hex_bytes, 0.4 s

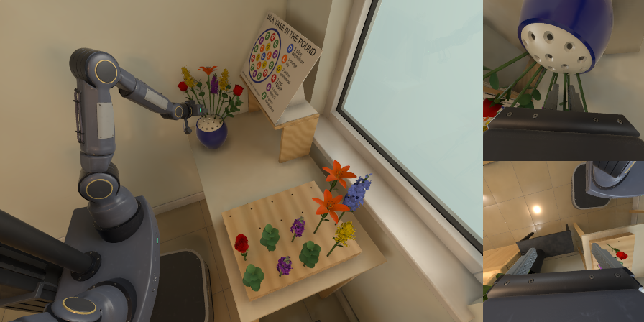R -156 398 -112, 0 100 0, -20 0 98, 110. L -224 681 876, 39 58 71, -92 27 28, 18. Base. Camera 806, -4 77 63, 100 6 0

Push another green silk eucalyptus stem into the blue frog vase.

7FB8057FF8008008000008297FC79E7FF7F2800D03800800800
